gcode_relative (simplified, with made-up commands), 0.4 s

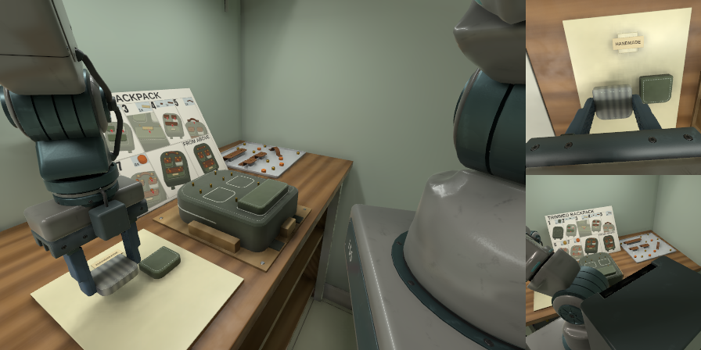R 495 13 63, 0 0 -100, -29 -96 0, 53. Base. Camera 239 214 324, 19 -90 -40, -98 -22 3

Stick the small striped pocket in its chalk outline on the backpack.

G91 G1 X-23.6 Y-76.3 Z36.9 A0.0 B0.0 C0.0 S41.9
